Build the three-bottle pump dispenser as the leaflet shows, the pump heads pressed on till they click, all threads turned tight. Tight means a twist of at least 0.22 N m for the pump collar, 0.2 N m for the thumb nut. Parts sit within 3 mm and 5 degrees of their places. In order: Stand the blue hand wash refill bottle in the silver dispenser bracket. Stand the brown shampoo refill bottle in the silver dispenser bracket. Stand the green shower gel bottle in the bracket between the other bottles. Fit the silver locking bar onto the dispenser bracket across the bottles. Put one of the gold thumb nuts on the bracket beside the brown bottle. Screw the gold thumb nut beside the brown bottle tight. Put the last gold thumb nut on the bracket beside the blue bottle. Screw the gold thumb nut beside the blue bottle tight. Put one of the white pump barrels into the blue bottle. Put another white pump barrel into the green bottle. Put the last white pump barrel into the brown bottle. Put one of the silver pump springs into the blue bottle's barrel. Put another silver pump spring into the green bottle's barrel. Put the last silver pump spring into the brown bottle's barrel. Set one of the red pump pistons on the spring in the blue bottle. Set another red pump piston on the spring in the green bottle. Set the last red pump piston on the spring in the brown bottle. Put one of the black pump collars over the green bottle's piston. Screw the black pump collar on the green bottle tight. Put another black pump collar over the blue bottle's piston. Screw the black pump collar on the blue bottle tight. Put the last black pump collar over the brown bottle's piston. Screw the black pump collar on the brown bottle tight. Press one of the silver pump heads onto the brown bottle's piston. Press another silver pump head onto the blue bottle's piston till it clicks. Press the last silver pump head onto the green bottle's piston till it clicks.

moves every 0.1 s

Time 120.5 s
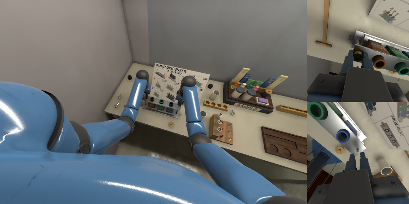C558 R548682358500600500575500566014e553638279 L484691379500600500596500472024e463643302 E518558

L500500499500558499500
L500500499500558499500
L500499499500557500500
L501499499500557500500
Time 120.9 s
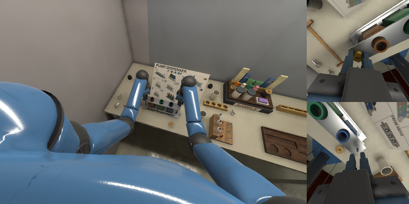C558 R548682358500600500575500566014e552638279 L484691379500600500540500408024e463643302 E518558

L501499499500558500500
L501499499500558500500
L501499499500558500500
L500499499500558500500
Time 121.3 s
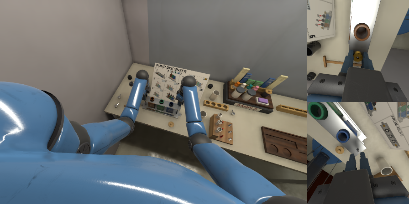C558 R548682358500600500575500566014e553638279 L484691379500600500455500411024e463643302 E518558

L500499499500558500500
L501499499500558500500
L501499499500558500500
L501499499500554500513
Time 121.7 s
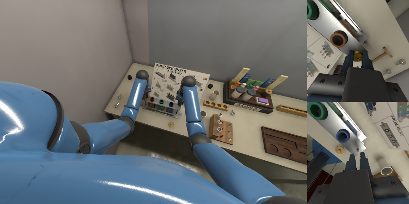C558 R548682358500600500575500566014e553638279 L484691379500600500403500478024e463643302 E518558

L501499499500536500500
L500499499500517500500
hold
hold
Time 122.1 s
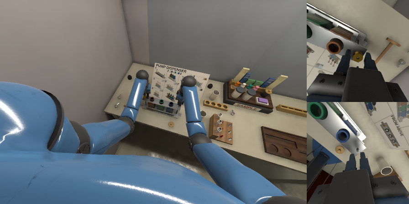C558 R548682358500600500575500566014e552638279 L484691379500600500400500502037e463643302 E518558

L500500500
hold
hold
hold
L500499500500476500500
